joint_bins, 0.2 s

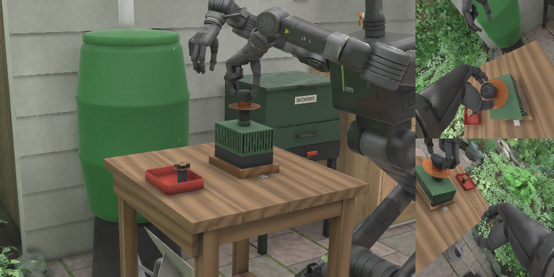R joints 134 65 -101 106 99 -70 17, 502 -273 253, 0 0 -100, 90 43 0, 45, tips 15 17 124, 24 77 125, 6 77 125, -10 40 66, -21 39 60. L joints 108 24 -77 83 104 -72 -13, 534 -3 225, 0 1 -100, -28 96 1, 51, tips 15 -13 125, 24 -79 125, 6 -79 126, -10 -42 58, -22 -40 53. Torso joints 185. Base. Camera 1423 1341 519, -48 -84 -26, -87 50 1

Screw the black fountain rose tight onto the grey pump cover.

128 128 128 128 128 128 128 121 128 128 128 128 128 128 128 128 128 128 128 128 128 128 128 145 131 108 154 88 135 232 139 128 127 128 128 128 128 128 128 128 128 128 130 127 128 128 128 128 128 128
